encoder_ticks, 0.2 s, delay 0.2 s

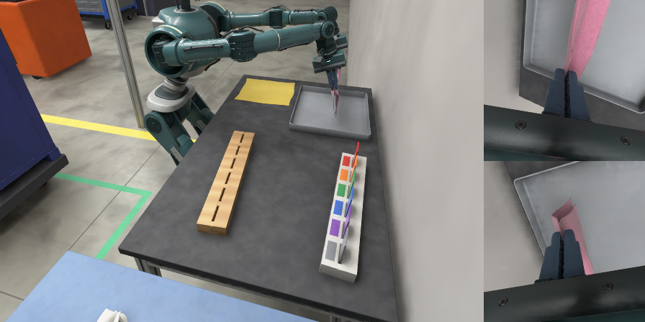R joints 103 13 -99 58 -91 77 -43, 652 -84 179, 36 -1 -93, -93 1 -36, 2. L joints 93 19 -79 62 72 -86 -49, 656 129 179, 37 0 -93, -93 1 -37, 3. Torso joints 319. Base. Camera 618 -1194 654, -22 75 -62, 96 28 0
3220,2197,925,2712,1008,2927,1558,2,3105,2268,1150,2756,2869,1072,1492,3,319,0,0,2048

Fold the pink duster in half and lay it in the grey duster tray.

3220,2197,925,2713,1007,2926,1558,0,3105,2268,1149,2756,2868,1072,1492,6,319,1,1,2049
